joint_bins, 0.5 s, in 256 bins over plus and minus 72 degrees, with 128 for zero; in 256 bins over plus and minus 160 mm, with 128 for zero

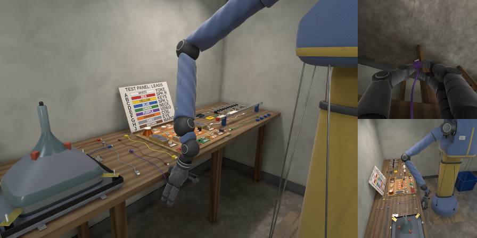R joints 20 60 -78 96 -20 -50 60, 470 -493 606, 26 -23 -94, 82 56 9, 8, tips 0 -17 176, 15 17 178, -15 9 178. Torso joints 922. Base. Camera 960 195 1232, -59 -75 -29, -78 62 0

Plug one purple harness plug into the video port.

128 128 128 128 128 128 128 0 128 137 125 128 120 126 128 123 125 128 128 128 128
